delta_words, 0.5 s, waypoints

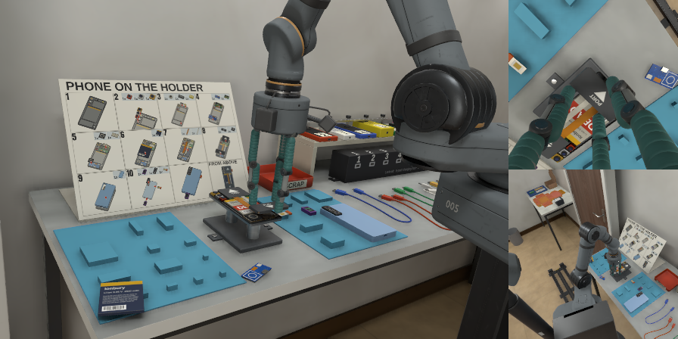R 58 301 781, -1 100 0, 56 1 -83, 46. Base. Camera 390, 3 30 95, 100 -10 0

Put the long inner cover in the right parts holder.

R right 67 down 21 away 56 tipaway 0 close 8 B499500500
